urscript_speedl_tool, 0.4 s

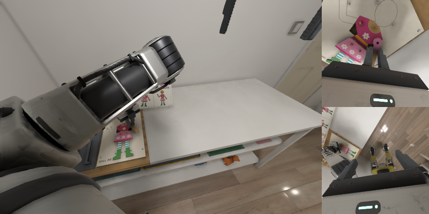R 174 25 235, 0 100 0, 87 0 -49, 110. L -164 481 412, 0 100 0, 71 0 71, 15. Base. Head 29 41. Camera 1310, 0 65 76, 100 0 0

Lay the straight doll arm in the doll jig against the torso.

speedl(in_tool([0.000, 0.000, 0.000, 0.00, 0.00, 0.00]), a=5) # right
rq_move(0) # right
speedl(in_tool([-0.002, 0.001, 0.011, 0.00, 0.00, 0.00]), a=5) # left
rq_move(237) # left
set_base([0.000, 0.000, 0.000])
set_head([0.00, 0.00])
